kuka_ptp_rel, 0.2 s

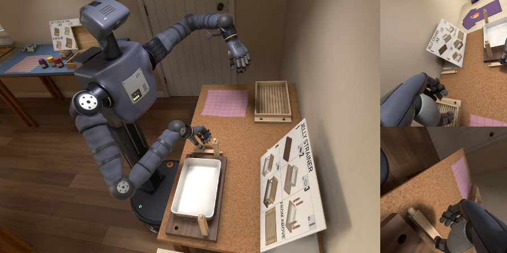R joints 44 28 -76 119 44 -61 -38, 385 40 66, 48 5 -88, -34 93 -13, 29, tips 15 25 124, 21 69 125, 4 69 125, -12 70 122, -28 72 109. L joints 119 90 -105 119 100 -65 -5, 440 350 310, 0 0 -100, -82 57 0, 34, tips 15 -22 124, 21 -71 125, 4 -71 125, -13 -72 122, -28 -74 109. Torso joints 732. Base. Camera 822 -583 917, -45 57 -68, 86 49 -16

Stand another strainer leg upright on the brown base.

R: PTP_REL {A1 -0.35, A2 -0.04, A3 -0.22, A4 -0.49, A5 -0.34, A6 0.51, A7 -0.25}
R: GRIP(29.5)
L: GRIP(34.0)
